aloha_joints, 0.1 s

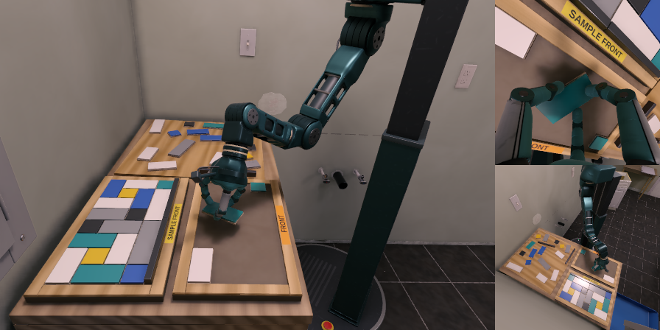R joints -74 35 84 18 -90 126, 231 514 81, 27 3 -96, 60 -79 14, 44, tips 0 -33 153, 20 11 150, -30 18 152. Torso joints 663. Base. Camera -156 1027 565, 45 -75 -49, -84 -54 6
[-1.290, 0.606, 1.473, 0.319, -1.567, 2.195, 0.30, 0.000, -0.033, 0.153, 0.020, 0.011, 0.150, -0.030, 0.018, 0.152, 0.663, 0.000, 0.000, 0.000]

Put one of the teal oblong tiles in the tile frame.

[-1.369, 0.692, 1.304, 0.373, -1.513, 2.089, 0.20, 0.000, -0.026, 0.151, 0.020, 0.011, 0.150, -0.020, 0.012, 0.150, 0.663, 0.000, 0.000, 0.000]
